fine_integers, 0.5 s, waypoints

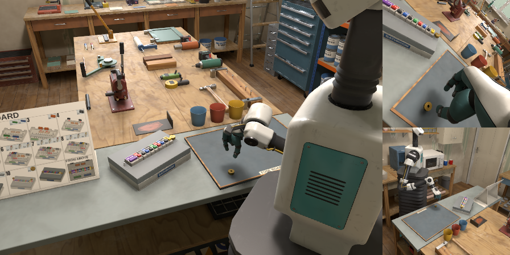R 339 -339 115, 1 0 -100, 89 -46 1, 20, tips 15 22 125, 15 71 126, 6 43 74, -10 40 66, -21 39 59. Base. Camera -37 539 812, 45 -72 -53, -85 -53 -1
33933,-33858,11505,26865,16238,160,2011,1500,2217,12457,1529,7136,12556,647,4320,7376,-1033,3992,6613,-2138,3930,5931,0,0,0

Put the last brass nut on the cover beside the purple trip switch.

32990,-33786,11415,26927,16247,105,2109,1516,2217,12455,1520,7175,12548,644,4329,7396,-1044,4001,6632,-2116,3862,5872,-4,0,-1
